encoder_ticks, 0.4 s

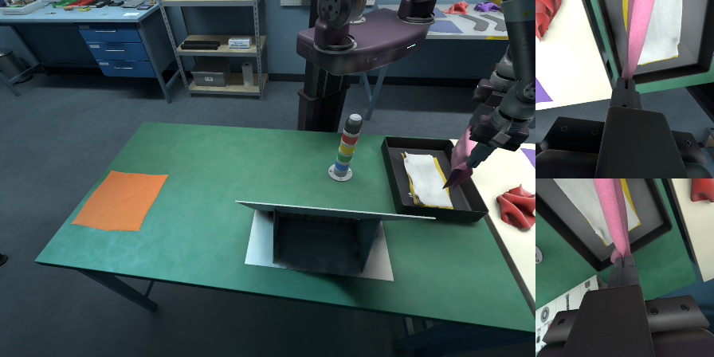R joints -15 52 18 72 -1 38 -102, 527 -64 1012, 1 0 -100, 89 46 0, 2. L joints -11 28 42 87 -1 22 -51, 431 117 1011, 1 0 -100, -89 -46 -1, 2. Torso joints 886. Base. Camera 639 -771 1503, -57 31 -76, 52 85 -4
1875,2637,2258,2863,2042,2478,889,2,1920,2365,2526,3040,2041,2300,1472,2,886,0,0,2048

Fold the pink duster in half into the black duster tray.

1841,2704,2221,2782,2046,2528,776,1,1927,2338,2553,3081,2037,2260,1615,2,886,0,0,2048
